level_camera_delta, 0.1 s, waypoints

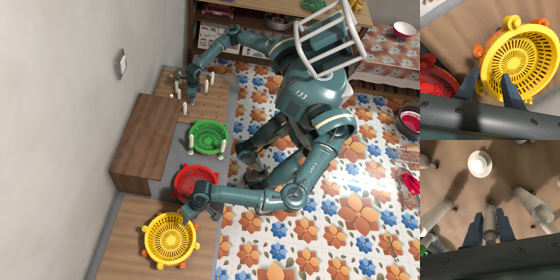R -5 1170 1046, 1 100 1, 12 -1 99, 23. L 7 1087 347, -17 97 -15, -75 -23 -62, 40. Base. Camera 1219, 7 83 55, 100 -8 0

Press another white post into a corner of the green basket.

R500499500500500502477 L500500500500501499500 B500500500
